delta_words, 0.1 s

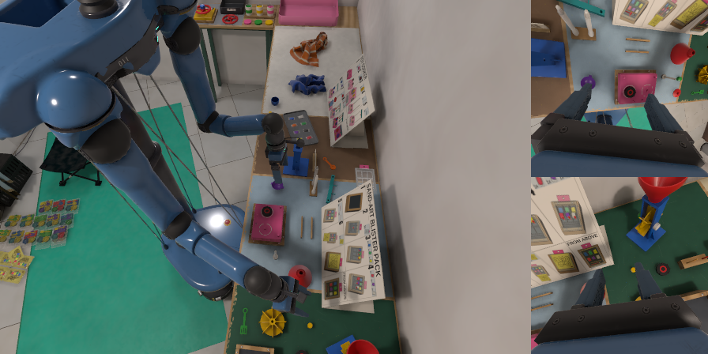R 97 995 168, 63 77 -14, -22 0 -98, 54. L 38 954 647, 15 96 -24, -26 -20 -94, 94. Base. Camera 1191, -2 84 55, 100 3 0

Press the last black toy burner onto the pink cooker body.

R down 19 away 1 tipaway 0 L down 19 away 1 tipaway 0 B500500500
